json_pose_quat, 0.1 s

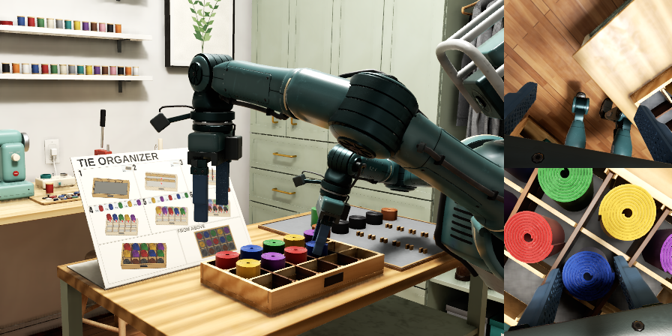R 399 -229 65, 26 4 -96, 16 -99 0, 58. L 533 183 241, 0 0 -100, 0 -100 0, 110. Base. Camera 289 1025 443, 21 -97 -16, -98 -21 2
{"right": {"position": [0.399, -0.229, 0.065], "rotation": [0.011, -0.988, -0.078, -0.132], "gripper": 0.058}, "left": {"position": [0.533, 0.183, 0.241], "rotation": [0.000, 1.000, 0.001, 0.001], "gripper": 0.110}, "base": [0.000, 0.000, 0.000]}

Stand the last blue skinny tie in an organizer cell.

{"right": {"position": [0.400, -0.229, 0.065], "rotation": [0.011, -0.988, -0.079, -0.132], "gripper": 0.061}, "left": {"position": [0.533, 0.183, 0.242]}}
